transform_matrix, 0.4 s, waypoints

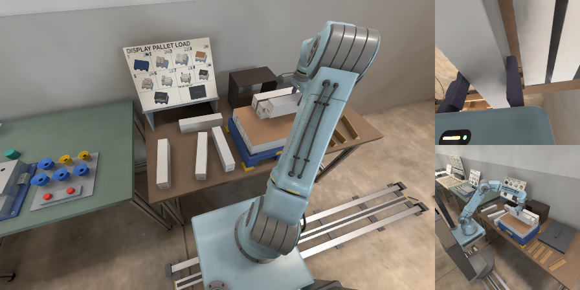R 514 -350 305, 1 1 -100, 100 1 1, 49. Base. Camera 11 163 771, 57 -17 -80, -29 -96 0
matrix: -0.008 1.000 0.009 0.514 1.000 0.008 0.008 -0.350 0.008 0.009 -1.000 0.305; gripper: 0.049
base: 0.000 0.000 0.000

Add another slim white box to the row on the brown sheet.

matrix: -0.007 1.000 0.012 0.514 1.000 0.007 0.006 -0.352 0.006 0.012 -1.000 0.267; gripper: 0.041
base: 0.000 -0.001 0.000
